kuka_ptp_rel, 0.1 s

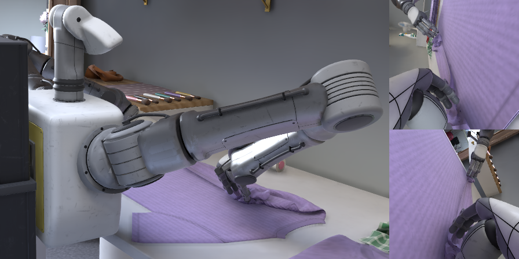R joints 106 69 -121 144 14 -29 53, 488 -75 41, 45 0 -89, 13 99 7, 49, tips 13 18 134, 25 83 136, 7 83 136, -11 83 131. L joints 80 109 -95 136 106 -14 -70, 529 372 37, 66 3 -75, -7 100 -2, 49, tips 13 -18 134, 25 -83 135, 6 -83 135, -12 -84 132. Torso joints 463. Base. Camera -363 -1032 506, 57 79 -23, 81 -58 6

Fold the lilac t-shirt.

R: PTP_REL {A1 3.13, A2 0.19, A3 -1.78, A4 0.12, A5 1.97, A6 1.54, A7 0.81}
R: GRIP(48.5)
L: PTP_REL {A1 0.66, A2 0.84, A3 0.63, A4 0.63, A5 0.17, A6 -1.74, A7 2.08}
L: GRIP(48.4)
